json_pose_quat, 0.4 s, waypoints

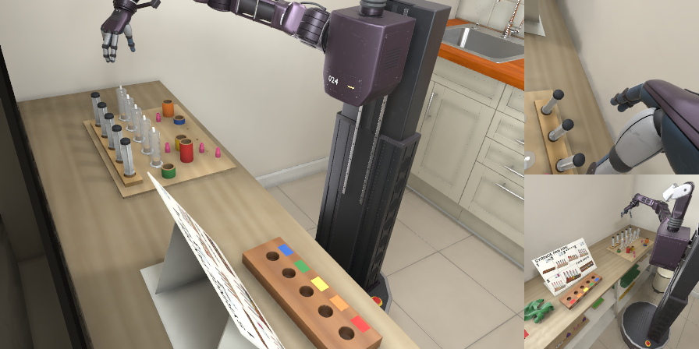R 514 -488 333, 0 1 -100, 91 42 0, 81, tips 13 -11 103, 20 89 104, 5 89 105, -9 34 56, -18 32 51. Base. Camera 1050 658 765, -58 -59 -56, -74 67 6
{"arm": {"position": [0.514, -0.488, 0.333], "rotation": [0.002, -0.537, -0.844, -0.003], "gripper": 0.081, "thumb": [0.013, -0.011, 0.103], "index": [0.020, 0.089, 0.104], "middle": [0.005, 0.089, 0.105], "ring": [-0.009, 0.034, 0.056], "little": [-0.018, 0.032, 0.051]}, "base": [0.000, 0.000, 0.000]}

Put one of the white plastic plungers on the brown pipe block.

{"arm": {"position": [0.515, -0.489, 0.332], "thumb": [0.013, -0.010, 0.103], "little": [-0.017, 0.032, 0.051]}, "base": [0.049, 0.079, 0.057]}
